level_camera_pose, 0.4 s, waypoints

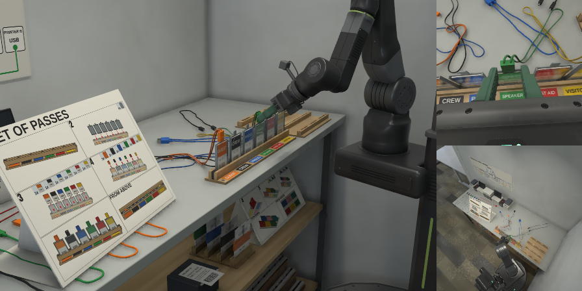R 140 391 1505, -66 64 40, 52 0 85, 34. Base. Camera 1413, 0 31 95, 100 0 0
R535598626434564540552500585034 B500500500

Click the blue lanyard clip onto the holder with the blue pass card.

R541590631441571538565514575034
